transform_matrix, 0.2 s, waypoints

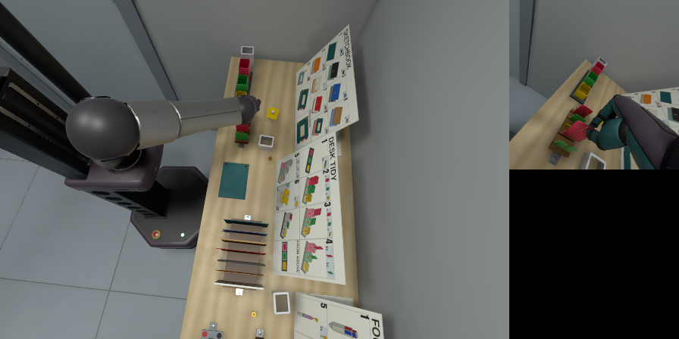R 449 179 135, 0 0 -100, 12 99 0, 0, tips 15 39 124, 17 52 126, 7 44 69, -10 40 61, -21 39 55. Base. Camera 481 -316 881, 1 36 -93, 100 1 1
matrix: -0.992 0.122 0.000 0.449 0.122 0.992 0.000 0.179 0.000 0.000 -1.000 0.135; gripper: 0.000; thumb: 0.015 0.039 0.124; index: 0.017 0.052 0.126; middle: 0.007 0.044 0.069; ring: -0.010 0.040 0.061; little: -0.021 0.039 0.055
base: 0.000 0.000 0.000

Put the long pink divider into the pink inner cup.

matrix: -0.959 0.285 0.008 0.446 0.285 0.959 -0.001 0.209 -0.008 0.001 -1.000 0.185; thumb: 0.016 0.047 0.122; index: 0.018 0.045 0.123; middle: 0.007 0.044 0.066; ring: -0.010 0.040 0.058; little: -0.021 0.039 0.053
